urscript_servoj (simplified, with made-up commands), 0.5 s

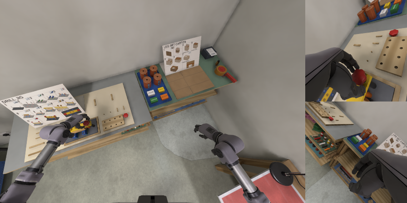R joints -34 41 129 41 -52 -13, 310 -319 187, 0 0 -100, 82 57 0, 22, tips 15 29 124, 22 66 126, 5 65 125, -11 40 66, -27 38 60. L joints -21 54 98 60 -38 -13, 388 510 153, -1 0 -100, -96 27 1, 45, tips 15 -17 124, 23 -77 125, 5 -77 125, -11 -40 66, -27 -38 59. Torso joints 638. Base. Head 0 66. Camera 220 0 928, 41 0 -91, 0 -100 0
right: servoj([-0.5871, 0.7097, 2.2564, 0.7147, -0.9109, -0.2354])
right: rq_move(197)
right: set_thumb([0.015, 0.029, 0.124])
right: set_index([0.022, 0.066, 0.126])
right: set_middle([0.005, 0.065, 0.125])
right: set_ring([-0.011, 0.040, 0.066])
right: set_little([-0.027, 0.038, 0.060])
left: servoj([-0.3661, 0.9424, 1.7158, 1.0422, -0.6674, -0.2287])
left: rq_move(136)
left: set_thumb([0.015, -0.017, 0.124])
left: set_index([0.023, -0.077, 0.125])
left: set_middle([0.005, -0.077, 0.125])
left: set_ring([-0.011, -0.040, 0.066])
left: set_little([-0.027, -0.038, 0.059])
set_torso([0.638])
set_base([0.000, 0.000, 0.0000])
set_head([0.0002, 1.1492])

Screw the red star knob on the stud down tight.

right: servoj([-0.5852, 0.7085, 2.2562, 0.7140, -0.9123, -0.2361])
right: rq_move(198)
right: set_index([0.023, 0.067, 0.125])
right: set_little([-0.027, 0.037, 0.059])
left: servoj([-0.2915, 0.6070, 1.7715, 0.0484, -1.0372, 0.9961])
set_base([0.000, 0.000, 0.0003])
